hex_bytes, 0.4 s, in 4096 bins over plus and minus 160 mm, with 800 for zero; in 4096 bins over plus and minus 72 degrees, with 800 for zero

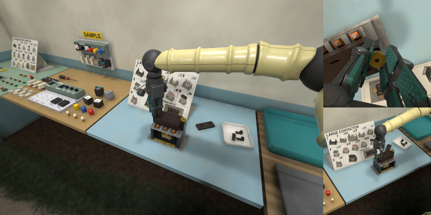R -28 421 537, 1 100 0, -43 0 90, 21. Base. Camera 581, 0 60 80, 100 0 0

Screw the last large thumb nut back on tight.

8008008007FE809D11DB9800800800
